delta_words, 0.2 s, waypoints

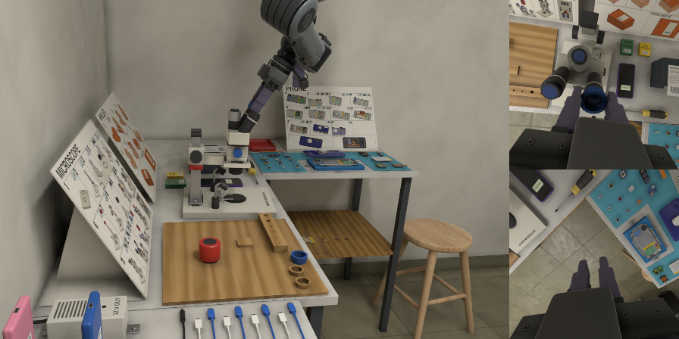R 154 180 1524, 0 100 0, 34 0 94, 17. L 12 223 1283, -51 86 -7, -12 0 99, 37. Base. Camera 515, 2 31 95, 100 -5 0

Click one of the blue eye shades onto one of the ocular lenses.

R left 1 L right 0 tipaway 0 open 10 B500500500
